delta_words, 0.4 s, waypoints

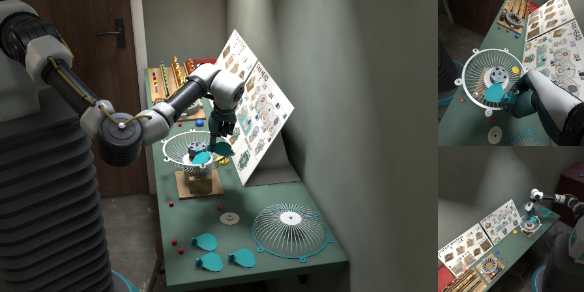R -24 664 1159, -17 97 -19, 4 20 98, 9, tips 15 30 125, 15 61 125, 7 45 62, -10 42 56, -22 42 51. Base. Camera 848, 0 50 87, 100 1 0

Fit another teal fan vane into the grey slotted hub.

R left 16 down 12 away 63 tipaway 4 cw 4 tipright 5 close 9t501512496i502488496m500500500r500500500l501499500 B500500500
